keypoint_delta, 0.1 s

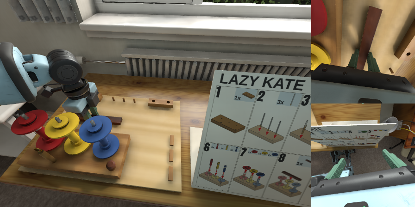R 409 65 98, 0 100 0, 100 0 5, 110. L -229 385 298, 0 100 0, 12 0 99, 26. Base. Head -3 46. Camera 408, 0 72 69, 100 0 0

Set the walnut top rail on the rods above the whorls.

R500500500 L500478499499500489501500511 B500500500
